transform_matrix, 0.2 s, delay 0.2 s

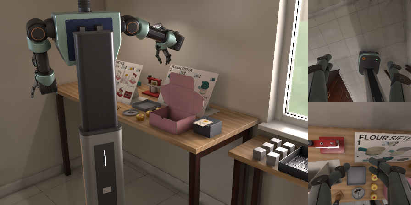R 432 -606 296, -2 -21 -98, -91 -40 10, 44, tips 0 -31 145, 12 30 146, -12 30 146. L 473 211 158, 0 0 -100, 0 -100 0, 126, tips 0 75 145, 12 -74 147, -12 -74 147. Base. Camera -1699 357 796, 87 -36 -32, -39 -92 -1
right matrix: 0.411 -0.911 -0.015 0.432 -0.892 -0.399 -0.210 -0.606 0.185 0.100 -0.978 0.296; gripper: 0.044; thumb: 0.000 -0.031 0.145; index: 0.012 0.030 0.146; middle: -0.012 0.030 0.146
left matrix: 1.000 0.000 -0.003 0.473 0.000 -1.000 0.001 0.211 -0.003 -0.001 -1.000 0.158; gripper: 0.126; thumb: 0.000 0.075 0.145; index: 0.012 -0.074 0.147; middle: -0.012 -0.074 0.147
base: 0.000 0.000 0.000

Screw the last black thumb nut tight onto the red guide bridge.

right matrix: 0.411 -0.911 -0.014 0.431 -0.892 -0.399 -0.210 -0.606 0.185 0.099 -0.978 0.296; middle: -0.012 0.029 0.146
left matrix: 1.000 0.000 -0.002 0.472 0.000 -1.000 0.001 0.211 -0.002 -0.001 -1.000 0.159
base: -0.115 -0.051 0.032
